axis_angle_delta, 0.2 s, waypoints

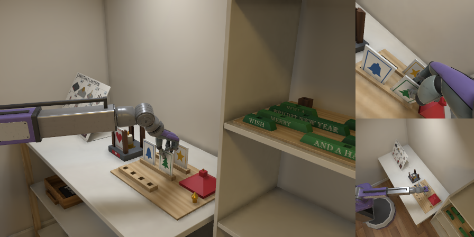R 840 -117 900, 0 0 -100, 96 29 0, 3, tips 15 39 122, 24 58 122, 6 56 123, -8 32 78, -18 32 70. Base. Camera 371 -1199 1494, 41 84 -35, 90 -43 1

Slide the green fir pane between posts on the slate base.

position: 0.0 0.0 0.0; gripper: 0.2; thumb: 0.0 0.0 0.0; index: 0.0 -0.5 -0.1; middle: 0.0 0.0 0.0; ring: 0.0 0.0 0.0; little: 0.0 0.0 0.0
base: 0.0 0.0 0.0
